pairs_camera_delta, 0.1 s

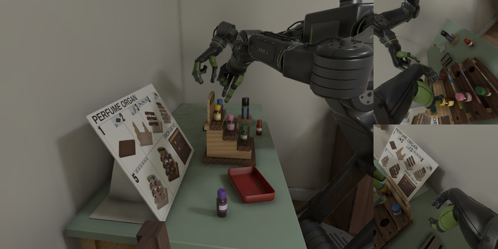R 81 -181 1024, 8 99 12, -97 11 -20, 32, tips 15 23 124, 24 70 126, 6 70 126, -10 40 66, -21 39 60. L 140 -98 872, -32 85 41, -11 40 -91, 40, tips 15 -19 124, 24 -75 125, 6 -74 125, -10 -40 66, -22 -39 59. Base. Camera 1185, -4 -95 -31

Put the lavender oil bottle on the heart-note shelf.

R: position x=+0 y=+0 z=+0 grip=+1 index index_x=+0 index_y=+0 index_z=+0 middle middle_x=+0 middle_y=+0 middle_z=+0 ring ring_x=+0 ring_y=+0 ring_z=-1 little little_x=+0 little_y=+0 little_z=+0 | L: position x=+7 y=+16 z=-25 rotation rx=+2.4 ry=-8.3 rz=-3.0 grip=+1 thumb thumb_x=+0 thumb_y=+0 thumb_z=+0 index index_x=+0 index_y=+0 index_z=+0 middle middle_x=+0 middle_y=+0 middle_z=+0 ring ring_x=+0 ring_y=+0 ring_z=+0 little little_x=+0 little_y=+0 little_z=+0 | base forward=+0 left=+0 turn_left=+0.0
